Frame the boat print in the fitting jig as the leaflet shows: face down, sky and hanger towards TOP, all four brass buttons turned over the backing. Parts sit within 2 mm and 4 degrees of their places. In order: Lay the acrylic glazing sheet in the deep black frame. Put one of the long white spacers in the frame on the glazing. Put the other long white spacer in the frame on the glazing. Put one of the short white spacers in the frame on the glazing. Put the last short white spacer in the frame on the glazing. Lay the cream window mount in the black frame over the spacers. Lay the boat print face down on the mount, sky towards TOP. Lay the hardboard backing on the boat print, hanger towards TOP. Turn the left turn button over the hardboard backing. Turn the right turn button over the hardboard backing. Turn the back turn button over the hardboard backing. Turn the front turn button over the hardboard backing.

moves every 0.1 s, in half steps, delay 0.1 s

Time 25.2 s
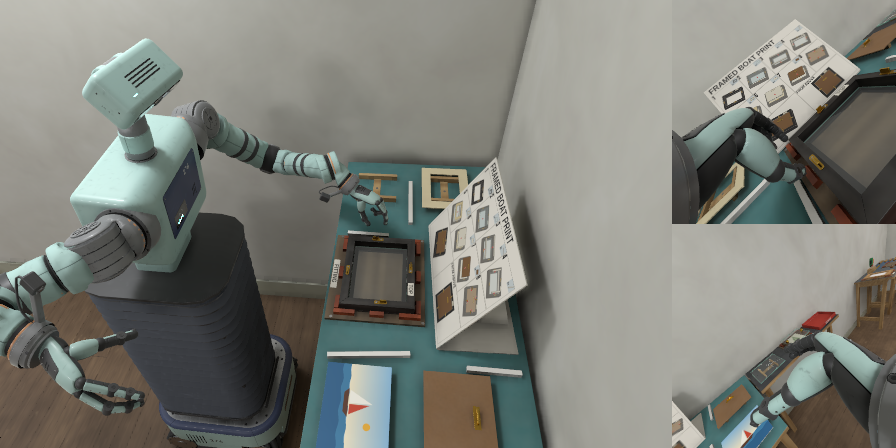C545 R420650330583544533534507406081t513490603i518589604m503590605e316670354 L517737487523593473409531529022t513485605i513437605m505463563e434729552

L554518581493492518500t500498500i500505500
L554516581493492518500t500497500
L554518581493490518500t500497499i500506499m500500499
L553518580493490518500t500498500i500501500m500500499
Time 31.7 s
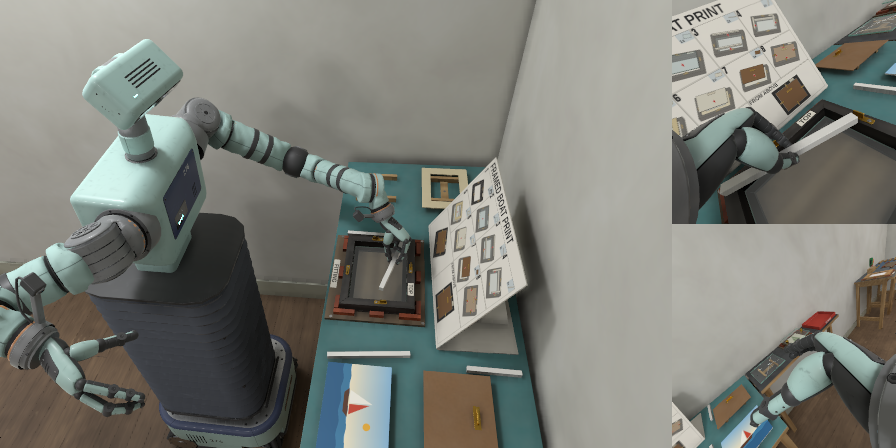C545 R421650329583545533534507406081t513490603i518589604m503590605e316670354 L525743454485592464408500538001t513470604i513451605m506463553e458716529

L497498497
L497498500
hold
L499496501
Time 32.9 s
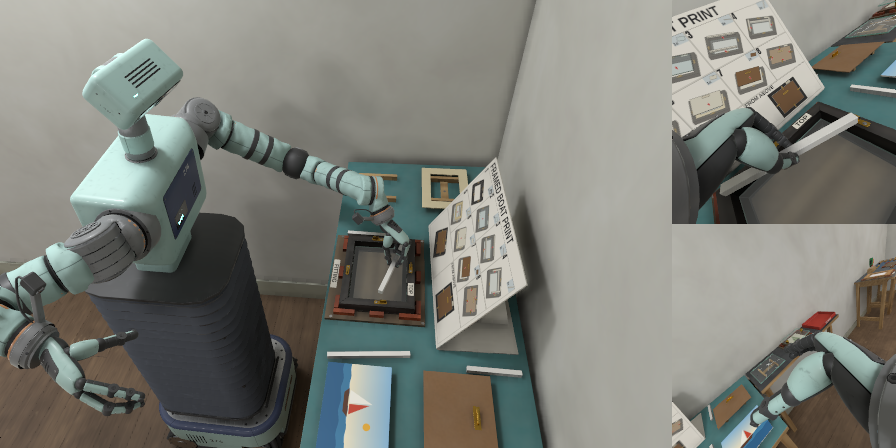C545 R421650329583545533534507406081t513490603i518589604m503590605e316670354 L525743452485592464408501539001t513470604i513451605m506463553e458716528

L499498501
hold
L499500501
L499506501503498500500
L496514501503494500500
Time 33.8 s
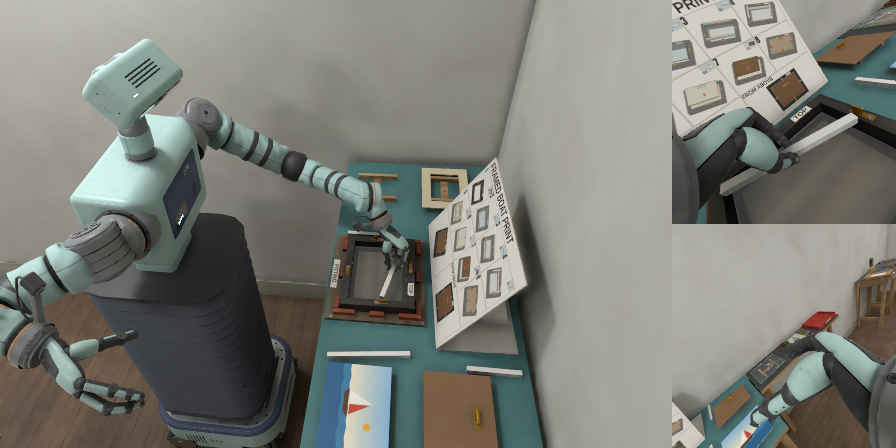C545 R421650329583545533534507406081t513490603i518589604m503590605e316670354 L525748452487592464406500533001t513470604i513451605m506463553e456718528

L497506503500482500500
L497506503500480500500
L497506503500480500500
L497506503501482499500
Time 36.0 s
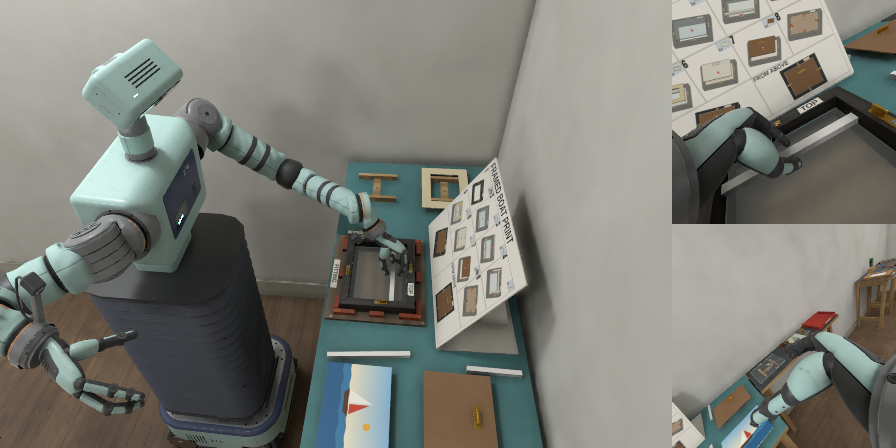C545 R421650329583545533534507406081t513490603i518589604m503590605e316670354 L525752452496593463400500509011t512478605i512444606m506464556e452723525

Lm500499503
L499494501
L499488501m500500502
L494482503
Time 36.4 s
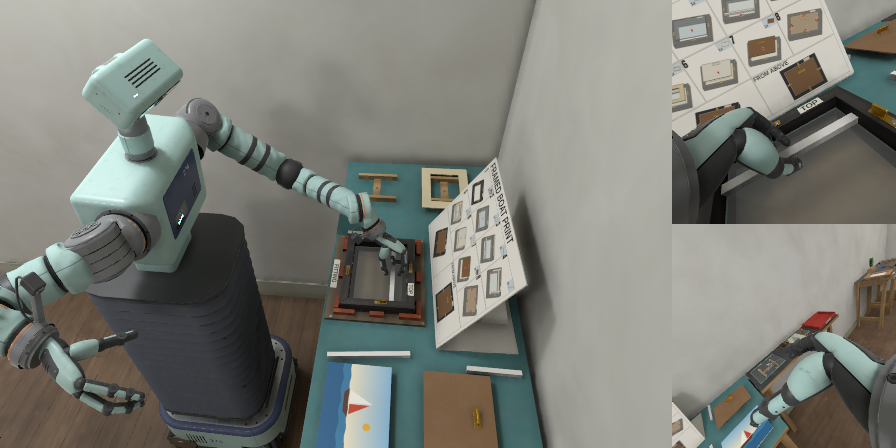C545 R421650329583545533534507406081t513490603i518589604m503590605e316670354 L525752452496593463400500509012t512478605i513443606m506464561e453723525

L486480505
L473482507499502499500
L457490508497504500500
L459502509499504501500
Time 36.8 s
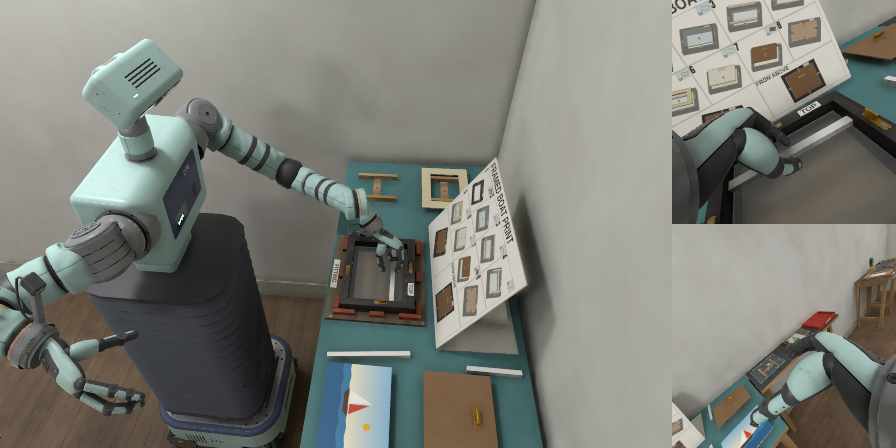C545 R421650329583545533534507406081t513490603i518589604m503590605e316670354 L522749452496593462400500510012t512478605i513443606m506464562e452723527

L476514507500504500500
L499516501
L518510499
L530504499
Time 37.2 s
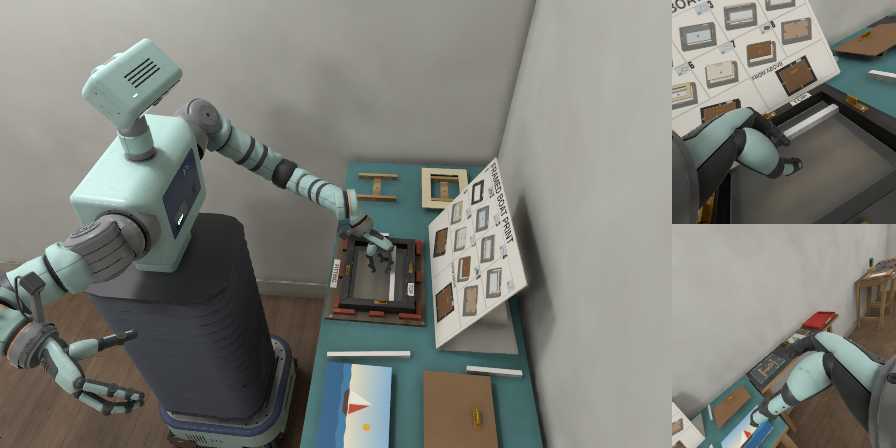C545 R420650330583544533534507406081t513490603i518589604m503590605e316670354 L516751453495592462401500513012t512478605i513443606m506464562e448726529

L533498499
L528496498
L521496499
L511496500
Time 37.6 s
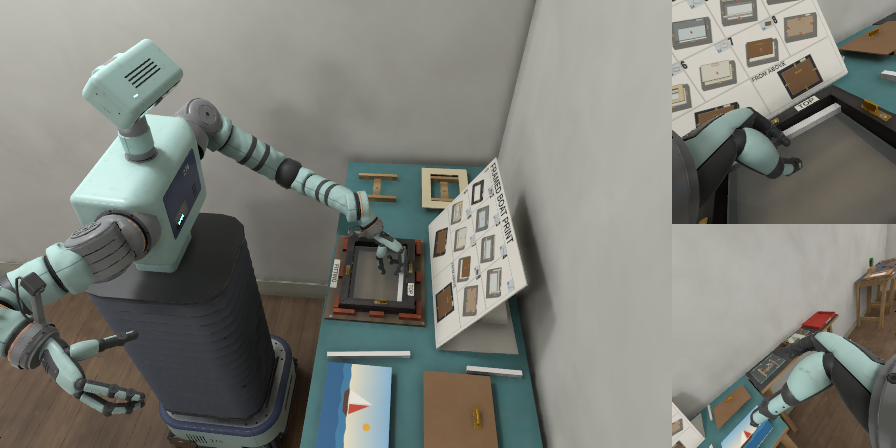C545 R421650329583545533534507406081t513490603i518589604m503590605e316670354 L523752452495592462401500513012t512478605i513443606m506464562e452723526

L507496502
L501496501
L496494504i500498500
L490484504
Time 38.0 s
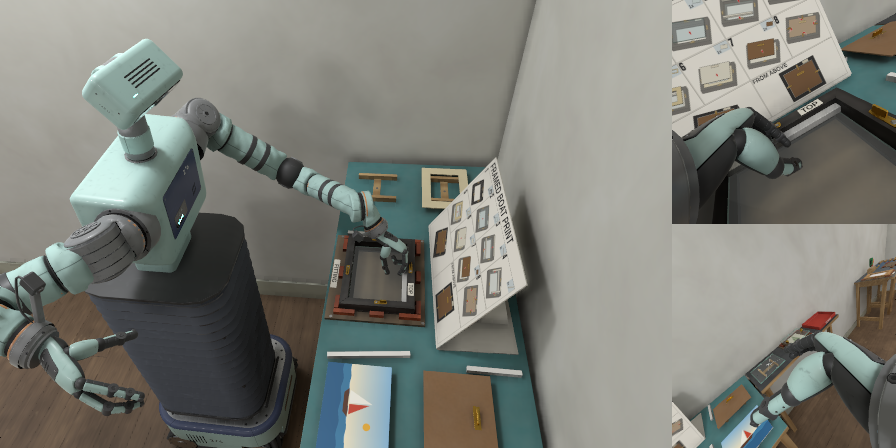C545 R420650329583544533534507406081t513490603i518589604m503590605e316670354 L525752452495592462401500513011t512478605i513445605m506464562e453722525

L486468503
L484450504
L483434503
L486436503
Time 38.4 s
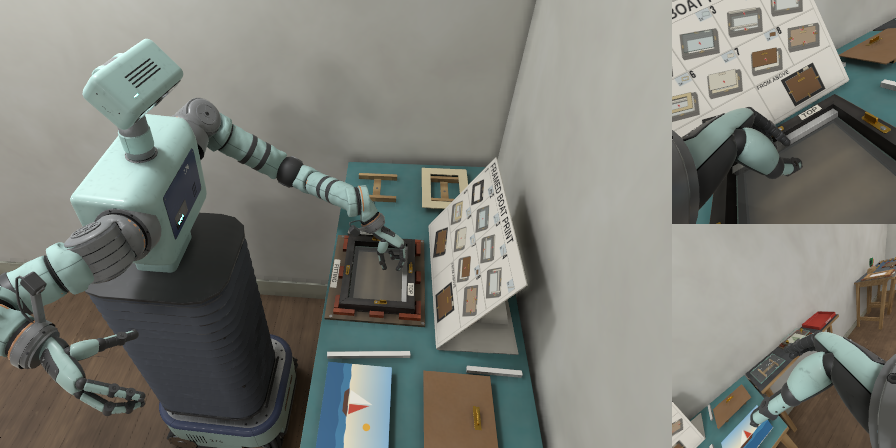C545 R421650329583545533534507406081t513490603i518589604m503590605e316670354 L523746453495592462401500512012t512478605i513443605m506464562e453722527

L490450504
L493468504
L496482501
L499490501
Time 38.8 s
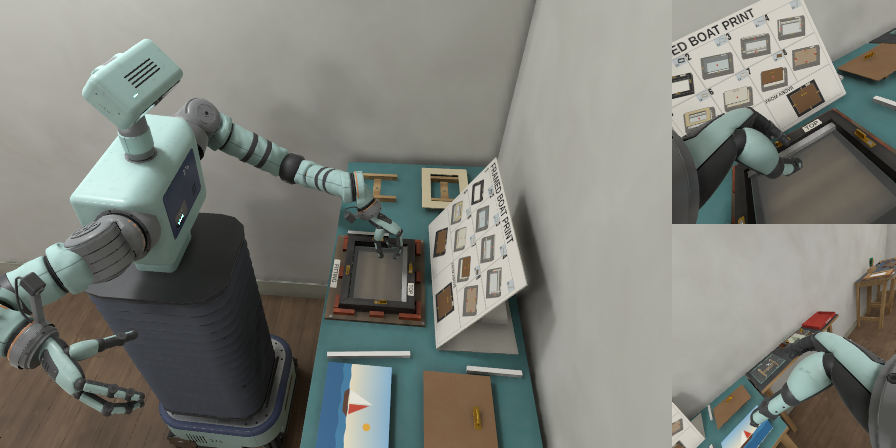C545 R421650329583544533534507406081t513490603i518589604m503590605e316670354 L521735453495592462401500513012t512478605i513443605m506464562e455720527

hold
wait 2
R499498501
R497506497501502501500
R497520486e506522494
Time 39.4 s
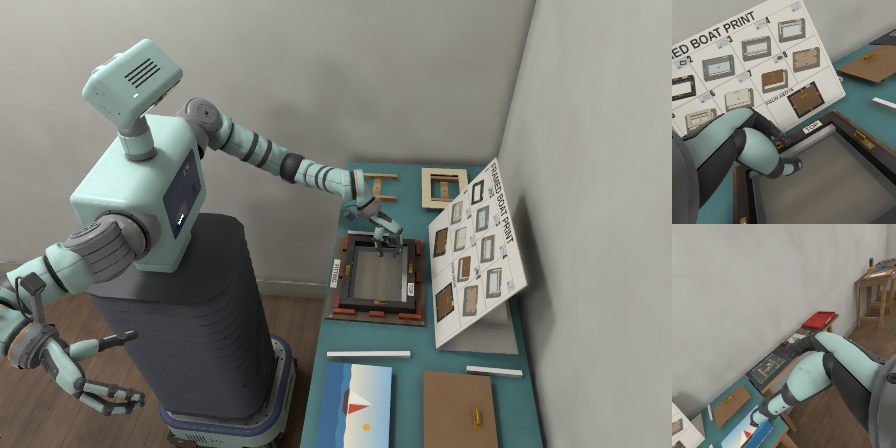C545 R421650329583545533534507406081t513490603i518589604m503590605e316670354 L521734453495592462401500513012t512478605i513443605m506464562e455719527

R499536476503502503500e513542487
R505554468504502504500e519554485
R512574463504502507500e527568482 Le500500500
R523592466504498510500e538580479
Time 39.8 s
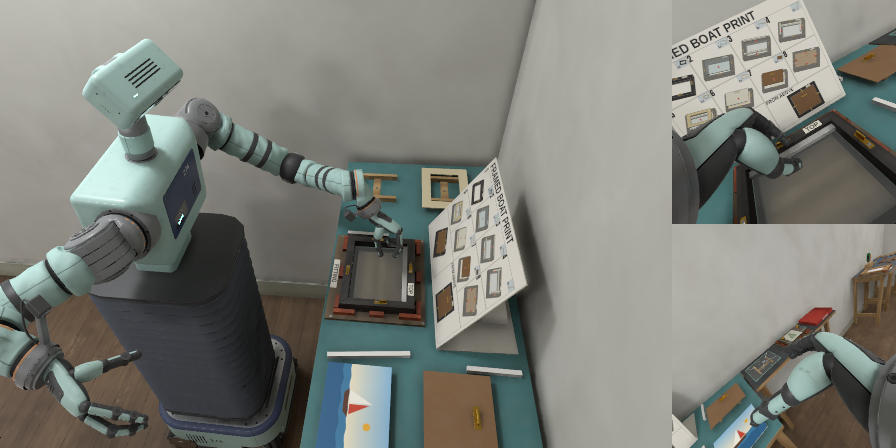C545 R421659324583545533533510406081t513490603i518589604m503590605e319678352 L521734453495592462401500513012t512478605i513443605m506464562e455719527

R540606475504496510500e554586478
R560618487503492514500e565590478
R581626505501486518500e584590477
R600628528498480521500e601590480
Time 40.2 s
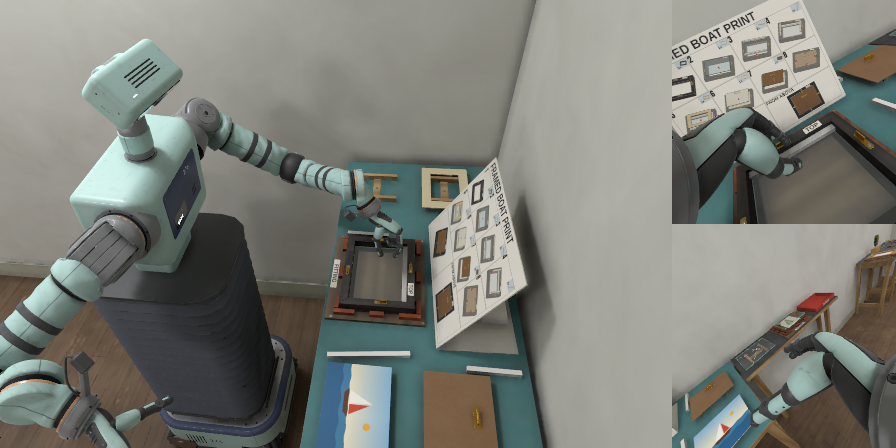C545 R430683318577551538535516408081t513490603i518589604m503590605e330698347 L521734453495592462401500513012t512478605i513443605m506464562e455719527

R618620553493472521500e616582482
R632604575486466522500e629570486
R639588597478462521500e640558492
R636564614471460519500e647540499
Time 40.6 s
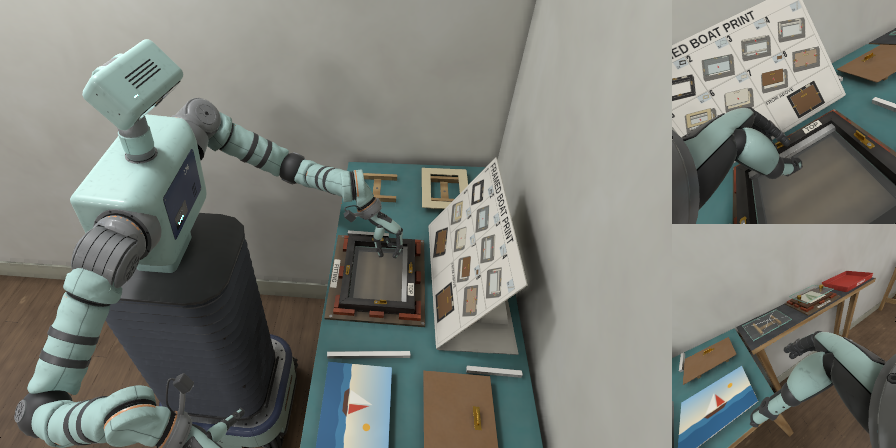C545 R456711328559563550551519416081t513490603i518589604m503590605e355716343 L521735453495592462401500513012t512478605i513443605m506464562e455719527

R628542623464458518500e648524506
R617522626457458514500e644508510
R604504624452460508500e636494516
R589490614450464504500e626484520
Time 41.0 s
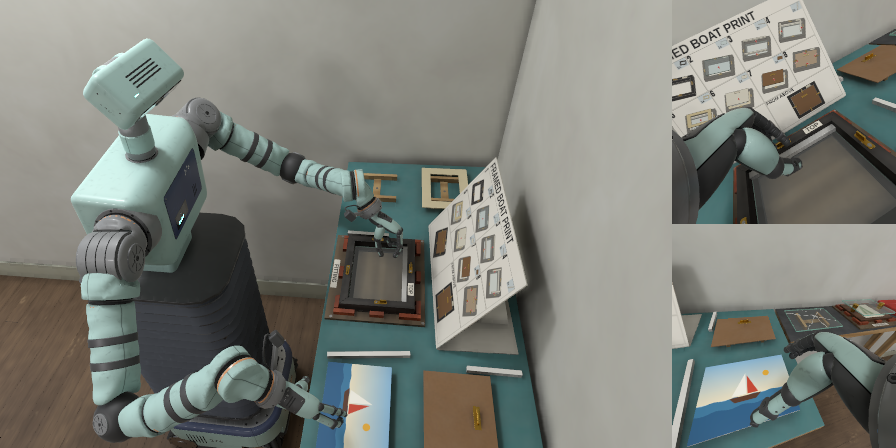C545 R484723354533583545573507432081t513490603i518589604m503590605e387722344 L521734453495592462401500513012t512478605i513443605m506464562e455719527

R575478603452468502500e611476523
R560474587455472499500e596472521
R546470573459478495500e578470519
R533472557465482495500e559474518
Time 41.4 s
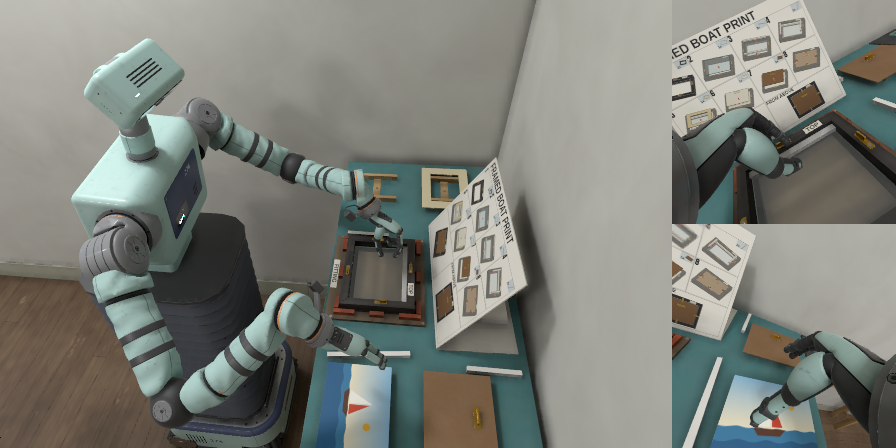C545 R502721375523596518588488454081t513490603i518589604m503590605e412717349 L521734453495592462401500513012t512478605i513443605m506464562e455719527

R522476543473488495500e544478513
R512482527483492497500
hold
R500494503
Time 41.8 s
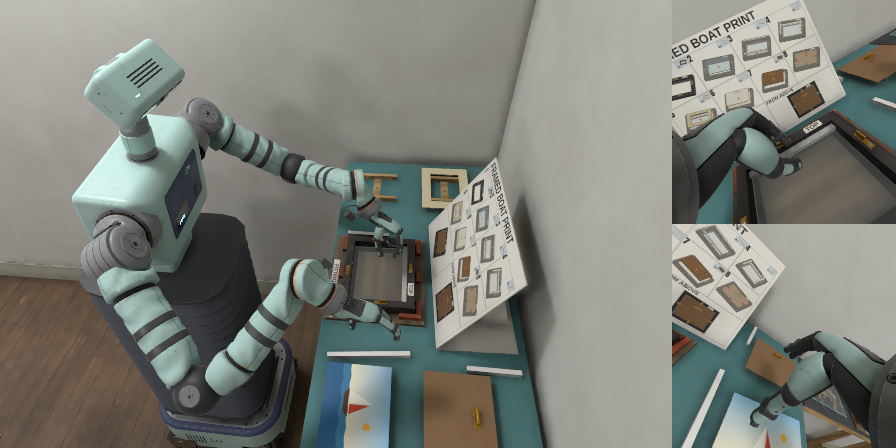C545 R508716384524597500591477466081t513490603i518589604m503590605e422713352 L521734453495592462401500513012t512478605i513443605m506464562e455720527

hold
hold
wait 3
R494494503
hold
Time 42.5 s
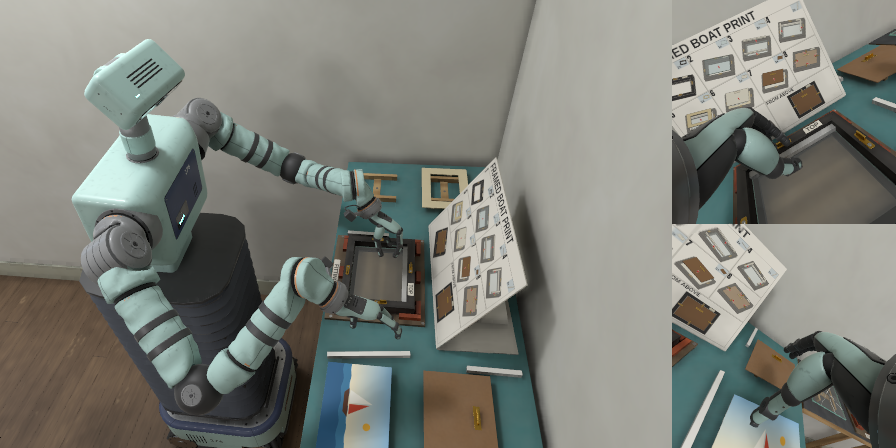C545 R508716385525597500591477467081t513490603i518589604m503590605e423712352 L521734453495592462401500513012t512478605i513443605m506464562e455720527

hold
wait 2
Ri499500500m500490501
Ri497500500m500463490
Ri496500500m501450470
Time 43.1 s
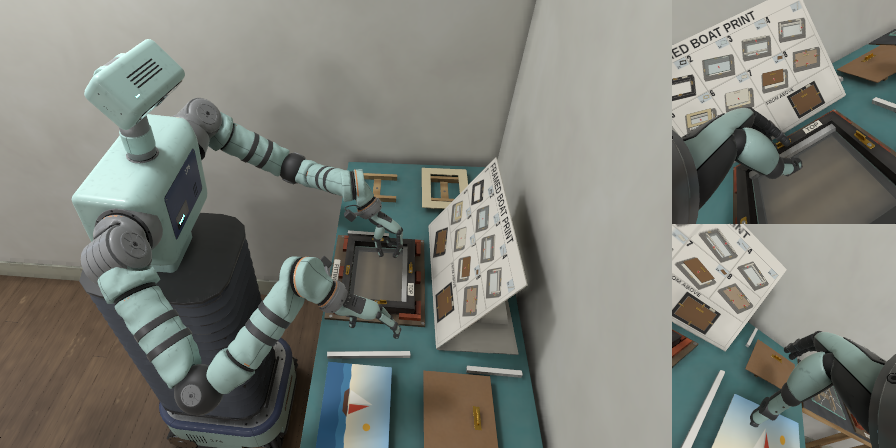C545 R508716385525597500591477467081t513490603i517589604m503584606e423712352 L521734453495592462401500513012t512478605i513443605m506464562e455720527

Ri496500500m502461461
Rm502481469
Rm501495485
Rm500498494
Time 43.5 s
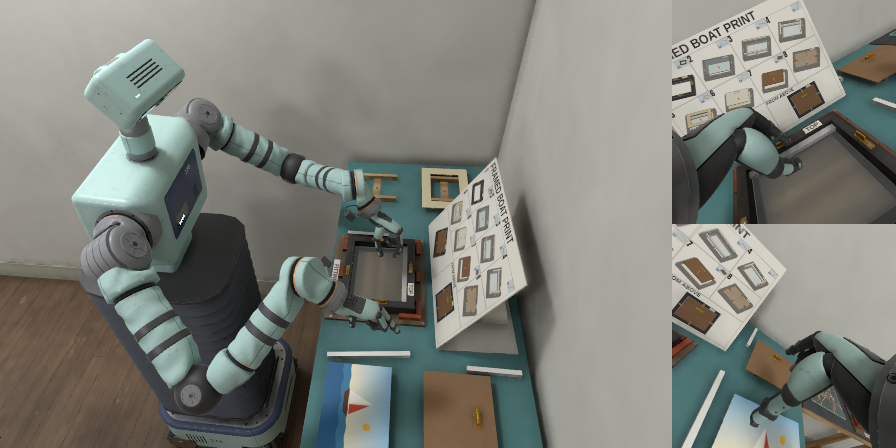C545 R508716385525597500591477467061t513490603i513588604m505537568e423712352 L521734453495592462401500513012t512478605i513443605m506464562e455720527

Rm500500496
R497500503500504500500t500505501i500495501m500500497 L496496510501500499500
R497506503503510500500t500510501i500489501 L488496528504500493500
R496516507507520499500t500512501i500488501 L482494554510502485500
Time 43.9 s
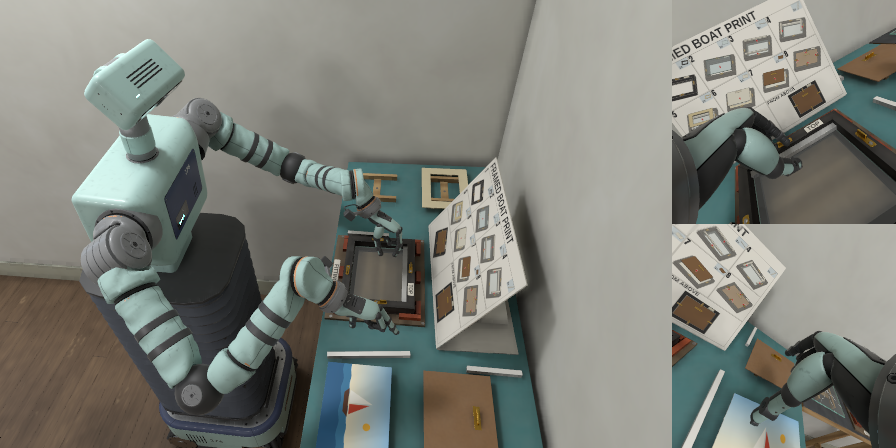C545 R508716385524597500591477465056t513492604i513584605m505537563e423713352 L520734454496593463401501513012t512478605i513443605m506464562e455720528

R494526511511532500500t500513500i500491499 L476492582516504479500
R496530513511538500500t500512500i500492499 L472492597520504475500
R496534513511538500500t500512500i500490500 L470494601522504473500
R494534514513538499500t500513500i500488500 L469494600522504473500
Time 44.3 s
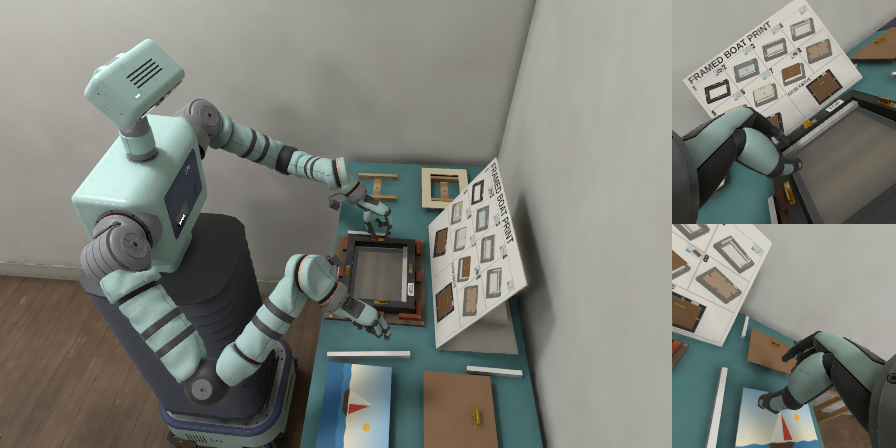C545 R507723387525597502579481442034t513507604i513571605m505537563e424718359 L516733473512596474403516516012t512478605i513443605m506464562e449722542

R494534511513540499500t500511500i500488500 L469494600522506473500
R496534510511540497500t500509500i500495500e504528550 L473494587519504476500
R494534511511540497500t500502500i500495500e501526550 L481496563514502483500
R493534510513540496500t500503500 L488496539510502490500
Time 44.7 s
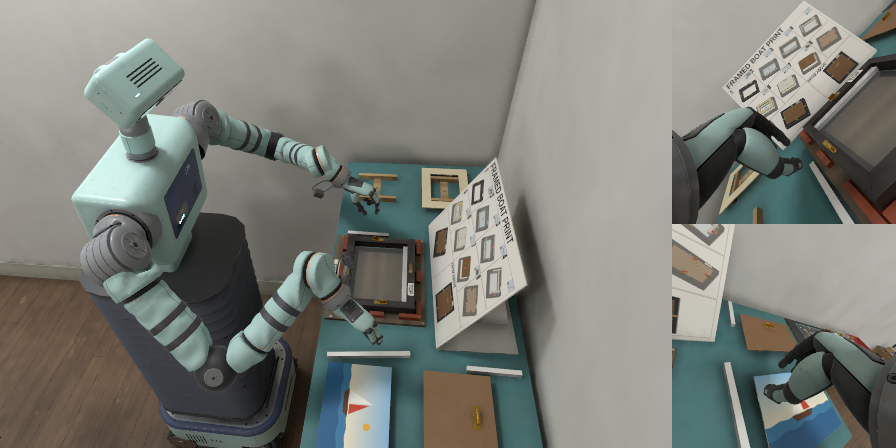C545 R506731389527596504558487420016t513519605i513560606m505537563e425726370 L511732493529595488408532522012t512478605i513443605m506464562e437722560

R494536508511540494500t500502499i500495499 L493496518506502494500
R496534510510538493500t501513497i502486496m500500498 L497498506
R494534511510538493500t500502500i500497500m500500499 L499498501
R493534510509540492500t500508498i500493498m500500499
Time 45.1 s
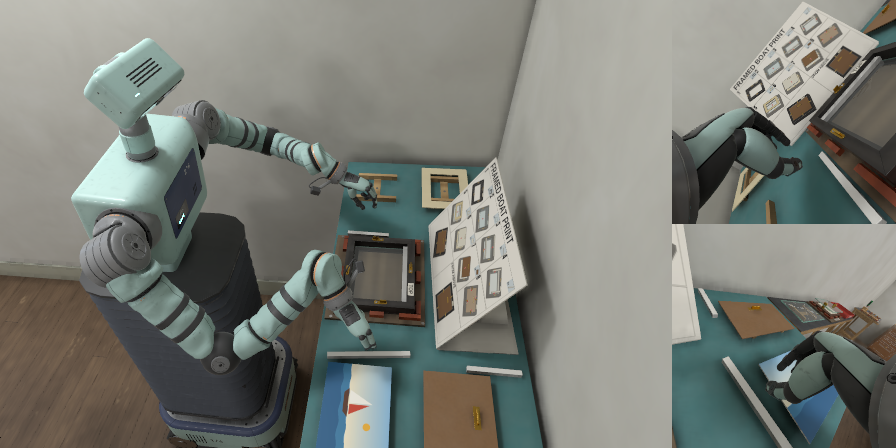C545 R506739392532595504531493405006t513525603i514551604m505537562e424732382 L510733497533594491409534525012t512478605i513443605m506464562e433721565

R493534510510540490500t499495501i498507502m500500501e498510544
R494528508509534492500i499506501e500506534
R496520507506524494500
R496512504503516497500
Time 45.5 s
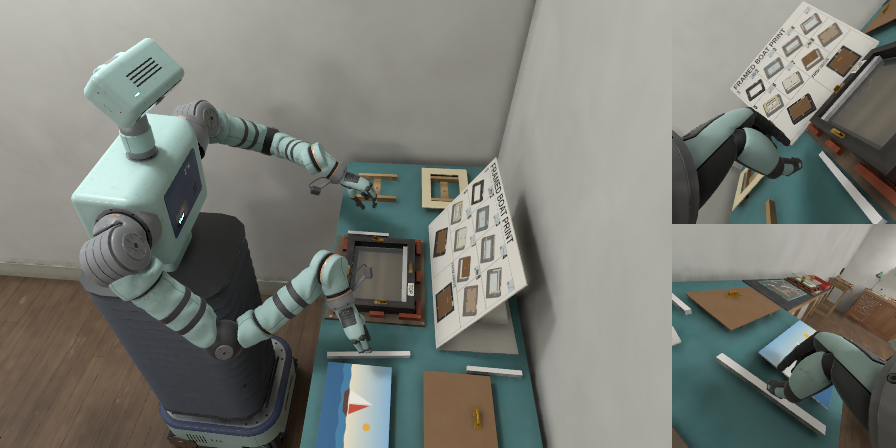C545 R505747394538592500504499400010t513523604i513555605m505537562e423735392 L510733497533594491409534525012t512478605i513443605m506464562e433720565

R497504500501508499500
hold
R499498499
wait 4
L497496497
R497496497
